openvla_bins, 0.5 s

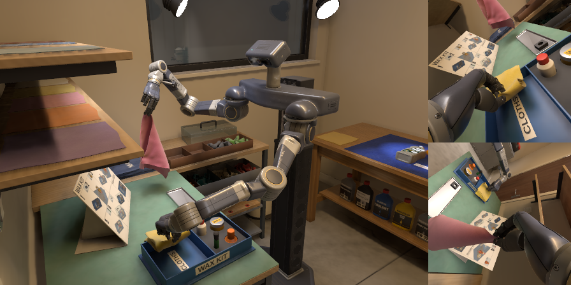R -315 -142 1416, -44 89 15, 35 32 -88, 0, tips 16 41 125, 24 51 126, 7 49 126, -10 43 56, -22 42 51. L -144 335 1052, -8 86 50, 57 46 -68, 0, tips 17 -40 123, 24 -56 126, 5 -53 125, -10 -43 56, -22 -42 51. Base. Camera 1576, -3 -94 -35

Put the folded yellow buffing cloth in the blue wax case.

128 128 128 128 128 128 0 128 128 128 128 128 128 128 128 128 128 128 128 128 128 128 146 153 110 128 128 128 0 128 128 128 128 128 128 128 128 128 128 128 128 128 128 128 128 128 128
